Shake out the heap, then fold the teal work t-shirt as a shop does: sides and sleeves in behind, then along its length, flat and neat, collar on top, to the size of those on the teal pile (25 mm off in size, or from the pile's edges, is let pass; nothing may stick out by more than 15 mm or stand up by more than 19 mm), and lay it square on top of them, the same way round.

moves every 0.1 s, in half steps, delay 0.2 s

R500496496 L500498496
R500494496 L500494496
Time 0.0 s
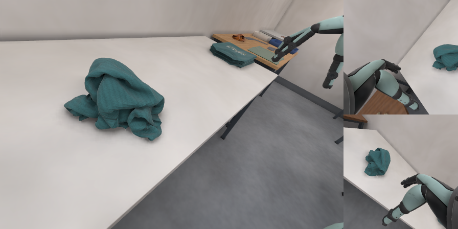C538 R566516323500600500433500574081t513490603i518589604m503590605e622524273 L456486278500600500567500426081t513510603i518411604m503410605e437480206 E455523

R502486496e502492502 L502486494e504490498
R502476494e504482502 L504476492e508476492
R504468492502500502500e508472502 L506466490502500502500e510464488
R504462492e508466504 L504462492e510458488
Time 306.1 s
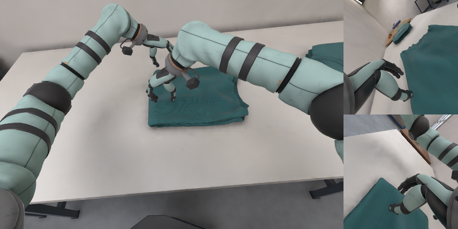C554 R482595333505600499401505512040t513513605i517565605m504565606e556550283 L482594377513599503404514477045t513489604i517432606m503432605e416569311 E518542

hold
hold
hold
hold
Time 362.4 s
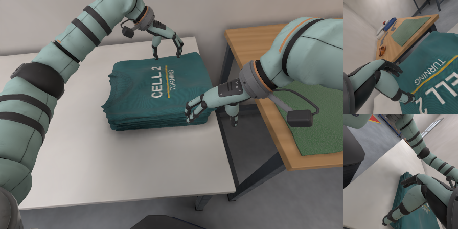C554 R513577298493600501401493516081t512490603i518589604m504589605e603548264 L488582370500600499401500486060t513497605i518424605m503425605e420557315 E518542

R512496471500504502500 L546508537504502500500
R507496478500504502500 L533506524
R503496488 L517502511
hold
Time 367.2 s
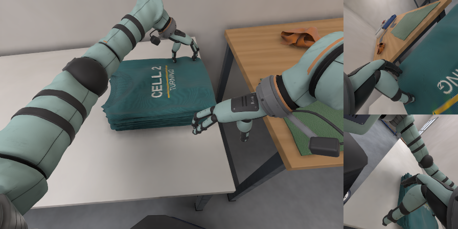C554 R516576290491600501403491521081t512490603i518589604m504589605e608548258 L501596382501600500401500488060t512497605i517425605m503425605e444558318 E518542

hold
Li501500500
L500498496
L498492496m500499500
L498486496t500499501
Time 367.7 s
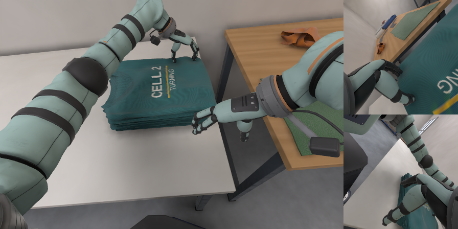C554 R516576290491600502403491521081t512490603i518589604m504589605e608548258 L501596382501600500401501488060t513497604i518425605m504424605e444558318 E518542

L500480496
L500474496
L498470494m499500500
L498470494
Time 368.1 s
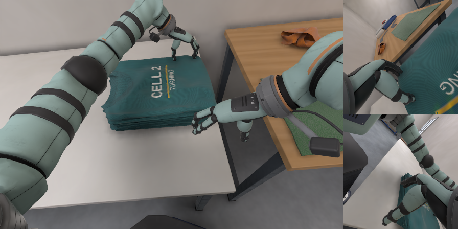C554 R516576290491600501403491521081t512490603i518589604m504589605e608547258 L501592382501600499401500488060t513497605i518424605m504424605e443557318 E518542

L500472496
L500474496t500501500
L500476496
L498482496
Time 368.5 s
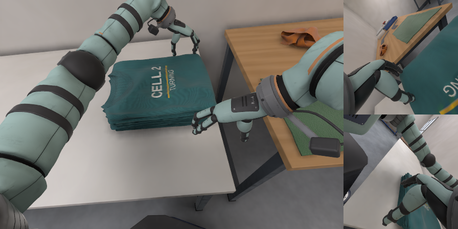C554 R516576290491600502403491521081t512490603i518589604m504589605e608547258 L501587382500600500401500488060t513497605i518424605m503424605e443554318 E518542

hold
hold
L498496494t500501500i500499500
L487488485t500507500i500493500m500494500
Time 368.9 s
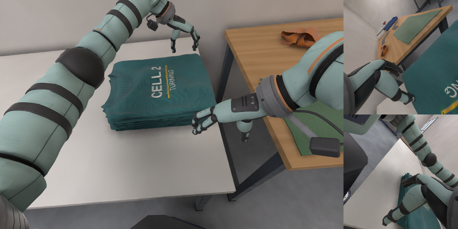C554 R516576290491600501403491521081t512490603i518589604m504589605e608548258 L501585382500600499401500488061t513497605i518424605m503424605e443553318 E518542

L470480474m500493500
L451472459500496500500t500506500
L439466448500494500500
L436466442500496500500
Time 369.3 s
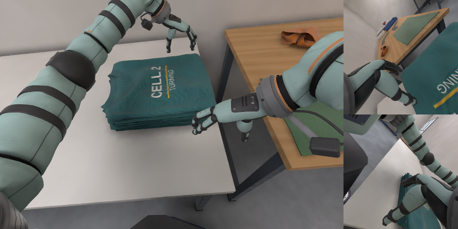C554 R516576290491600501403491521081t512490603i518589604m504589605e608547258 L496582378500600500401500487072t513503605i518418605m503418605e437554318 E518542

L436470442498496500500t500503500i500496500m500497500
L436474440498494500500t500506498i500494499m500493500
L438480438498494500500t500505499i500494499
L438484436498496498500t500504499
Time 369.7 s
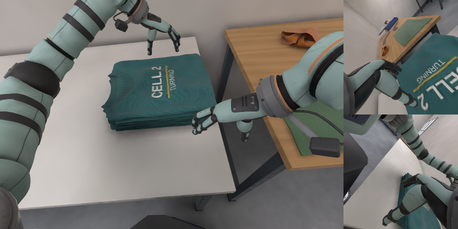C554 R516576290491600502403491521081t512490603i518589604m504589605e609548258 L482576367500600501402500483078t513506604i518415605m503416605e416556314 E518542

L440486436498496498500
L440488434498496498500
L440490432498496498500
L440490432498496498500
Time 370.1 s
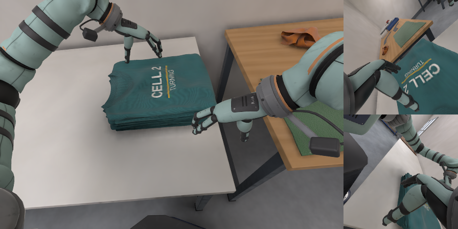C554 R516576290491600501403491521081t512490603i518589604m504589605e609548258 L468573354501600502402501479081t513511603i518411604m503410605e397555305 E518542

L440490430498496498500
L440490428498496498500
L442492428498494496500
L447494426e457480417
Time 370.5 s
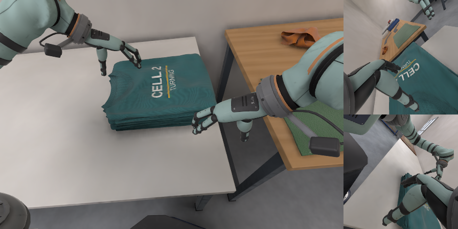C554 R516576290491600501403491521081t512490603i518589604m504589605e609548258 L452572339503600502403504475081t513511603i518411604m503410605e377547285 E518542

L449494425498498498500e468532430
L449496425498496498500e474560432
L447496426498494500500
L449496425500494500500
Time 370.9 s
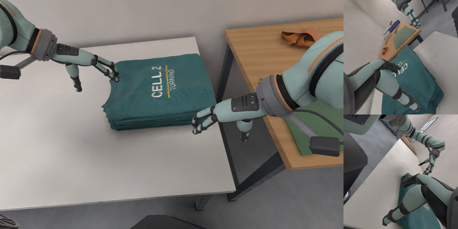C554 R516576290491600501403491521081t512490603i518589604m504589605e609548259 L441571326506600502404506472081t513511603i518411604m503410605e369547271 E518542

L451496423500494500500
L453496421498494500500e493532419
L455498421498492498500e498528412
L455498421498494498500e504530412
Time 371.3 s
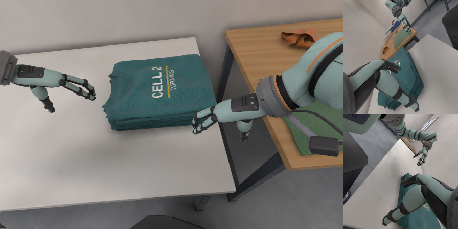C554 R516576291491600501403491521081t512490603i518589604m504589605e609548259 L428571308507600504406508467081t513511603i518411604m503410605e364563249 E518542

L457496423498494500500
L466496438
L477498454498496500500
L488498475
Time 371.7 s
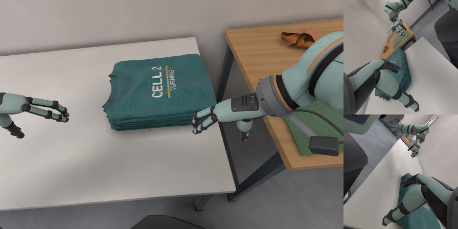C554 R516576291491600501403491521081t512490603i518589604m504589605e609548259 L418571293508600504408509463081t513511603i518411604m503410605e365569231 E518542

hold
L500496498
hold
hold
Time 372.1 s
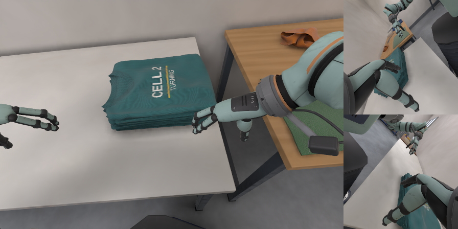C554 R516576291491600501403491521081t512490603i518589604m504589605e609548259 L416571290508600503408509461081t513511603i518411604m503410605e365569227 E518542

hold
hold
hold
hold
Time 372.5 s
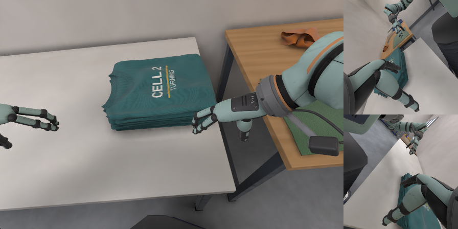C554 R516576291491600502403491521081t512490603i518589604m504589605e609548259 L416571290508600503408509461081t513511603i518411604m503410605e365569227 E518542

hold
hold
hold
hold
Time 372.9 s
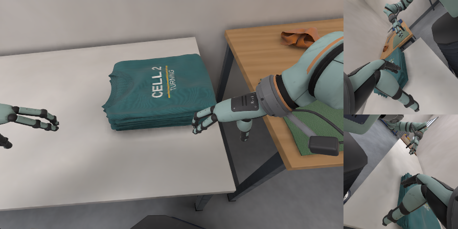C554 R516576291491600501403491521081t512490603i518589604m504589605e609548259 L416571290508600503408509461081t513511603i518411604m503410605e365569227 E518542

done
